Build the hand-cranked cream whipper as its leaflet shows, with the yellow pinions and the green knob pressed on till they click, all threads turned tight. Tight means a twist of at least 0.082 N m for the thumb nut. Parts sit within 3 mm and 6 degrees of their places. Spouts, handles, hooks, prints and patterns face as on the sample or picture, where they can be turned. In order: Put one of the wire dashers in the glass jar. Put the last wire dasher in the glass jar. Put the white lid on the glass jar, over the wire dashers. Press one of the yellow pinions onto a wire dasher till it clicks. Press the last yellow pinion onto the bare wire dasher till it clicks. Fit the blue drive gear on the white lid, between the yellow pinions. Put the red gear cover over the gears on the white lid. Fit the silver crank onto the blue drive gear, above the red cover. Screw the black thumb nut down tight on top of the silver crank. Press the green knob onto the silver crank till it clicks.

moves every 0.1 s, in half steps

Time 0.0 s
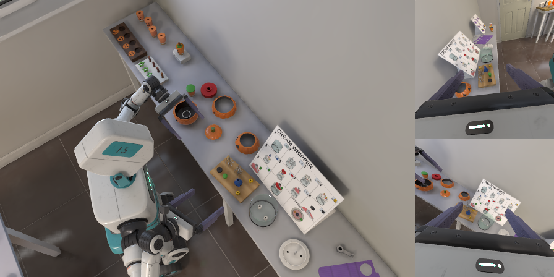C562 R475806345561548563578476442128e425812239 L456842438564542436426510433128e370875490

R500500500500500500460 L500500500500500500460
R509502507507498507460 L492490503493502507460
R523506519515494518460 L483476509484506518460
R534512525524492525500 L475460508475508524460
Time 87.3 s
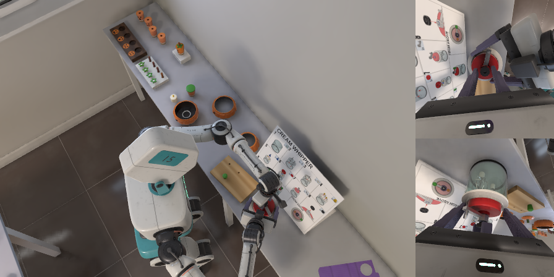C562 R532886363527569567407500537111e494829246 L532874360500600500426500433040e490821421

hold
hold
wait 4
L502504502500502500500
hold
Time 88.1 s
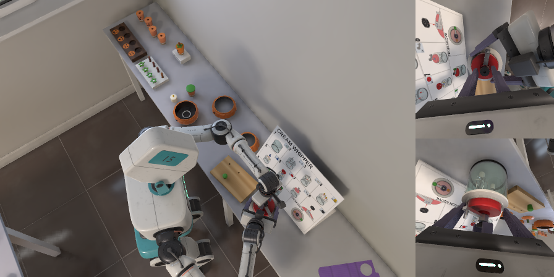C562 R532886363527569567407500537111e494829246 L532875360501600500425500434040e490821422

hold
hold
L504502499500454502500e498496500
L504502499500406502500
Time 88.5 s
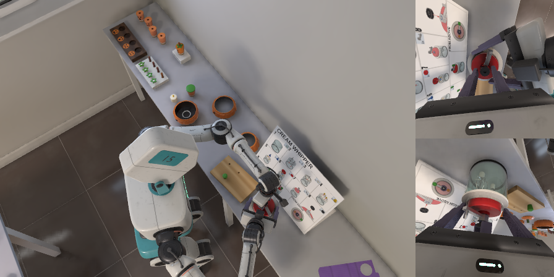C562 R532886363527569567407500537111e494829246 L532875360500600500443500418040e490821422

L502502500500390500500
L502502500500390500500e500496500
L504502499500390500500
L504502499500390500500
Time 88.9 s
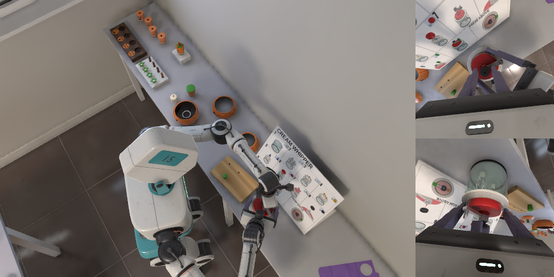C562 R532886363527569567407500537111e494829246 L532875360501600500522500403040e490821421

L502502500500390500500
L502502502500390500500e500494500
L502502500500390500500
L502502502500390500500
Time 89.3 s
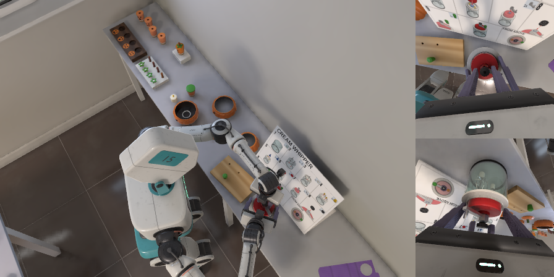C562 R532886363527569567407500537111e493830246 L532875360501600500582499442040e490820422

L502502500500392502500
L504502499500390502500e498494498
L502502500500390500500
L502502502500390500500
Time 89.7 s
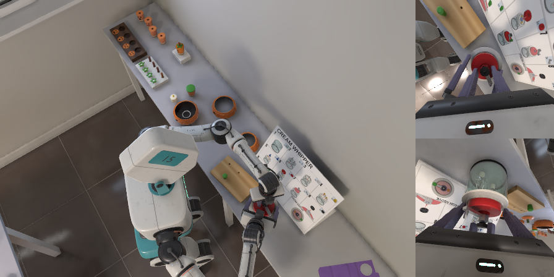C562 R532886363527569567407500537111e494829246 L532875360500600501595499531040e490820421

L504502501500390500500
L504502499500390500500e500496498
L502502500500390500500
L502502500500390500500
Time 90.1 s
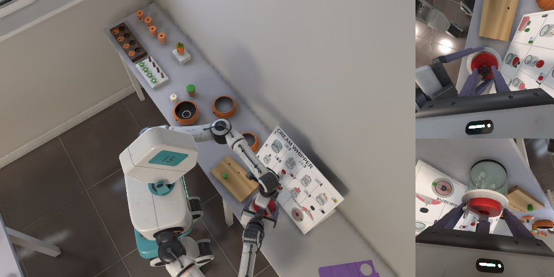C562 R532886363527569567407500537111e494829246 L532875360500600501540499592040e490820421

L502502500498390500500e500494502
L502502500498390500500
L504502501500390502500
L502502500500390502500
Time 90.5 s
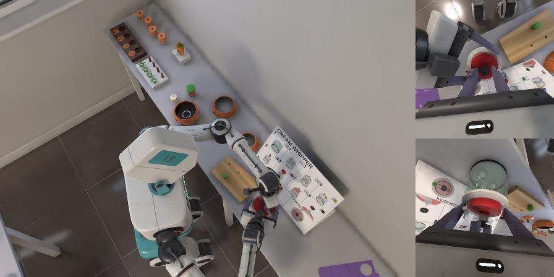C562 R532886363527569567407500537111e494829246 L532875361500600500469500595040e490819421

L502502498500390500500e498494502
L502502500500390500500
L504502501500390500500
L504502499498392500485e499496506
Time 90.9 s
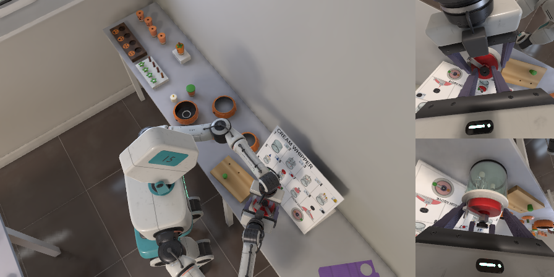C562 R532886363527569567407500537111e494829246 L532875360500600500409500541040e490818421

L504502499500390500500
L502502500500398500500
L502502500500436500500
hold
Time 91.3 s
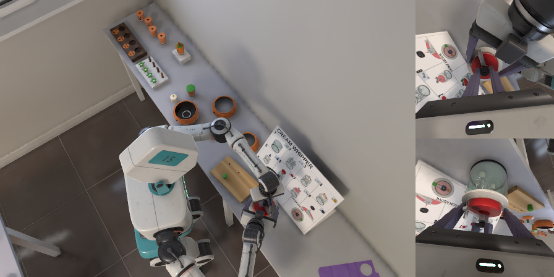C562 R532886363527569567407500537111e494829246 L532875360500600500404500472027e490818422

hold
L502502500500500500497
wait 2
L502502500500548500500
L502502500500594500500e500500500
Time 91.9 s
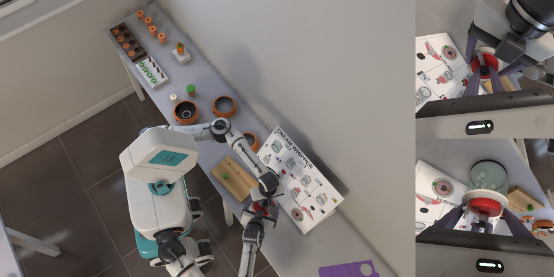C562 R532886363527569567407500537111e494829246 L532875360500600500401500486027e490818422

L502502500500608500500
L502502500500610502500
L502502500500610502500e500502498
L502502500500610500500
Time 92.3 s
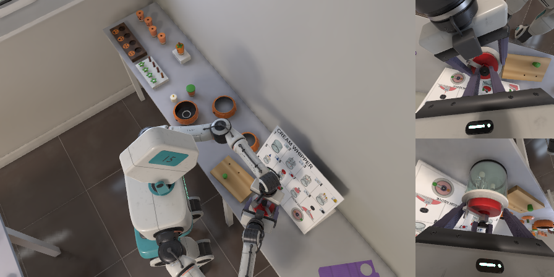C562 R532886363527569567407500537111e493829246 L532875360500600500417500555027e490819421

L502502502500610500500
L502502502500610502500
L502502502500610502500e500498498
L502502500500610500500
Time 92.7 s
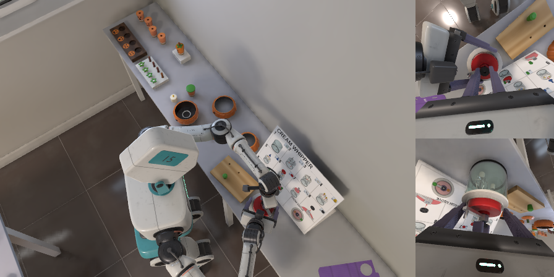C562 R532886363527569567407500537111e494829246 L532875360500600500495500600027e490819421

L502502500500610500500
L502502502500610500500
L502502502500610500500e502498498
L502502502500610500500
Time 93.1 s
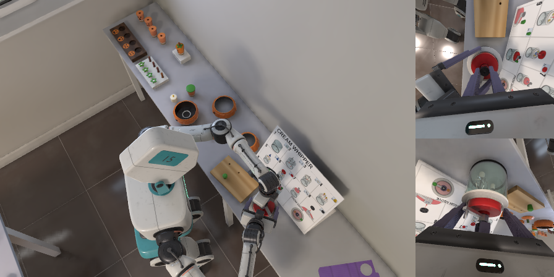C562 R532886363527569567407500537111e494829246 L532875360500600500571500571027e490820422

L502502502502610500500
L502502502502610500500
L502502502500610502500e501498496
L502502502500610502500
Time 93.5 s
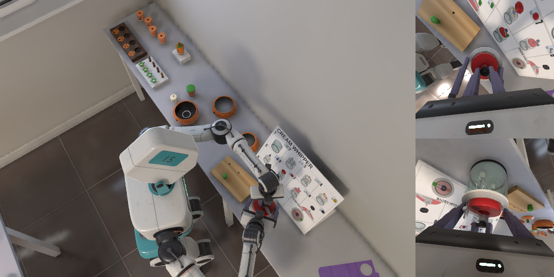C562 R532886363527569567407500537111e493829246 L532875360500600500600500495027e490820422

L502502502500610500500
L504502501500610500500
L504502501500610500500e500496500
L504502499500610500500
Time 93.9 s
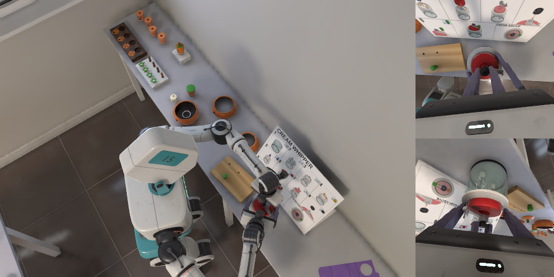C562 R532886363527569567407500537111e494829246 L532875360500600500563500422027e490821422

L504502501500610500500
L504502499500610500500
L502502500500610500500e500498500
L504502499500610500513
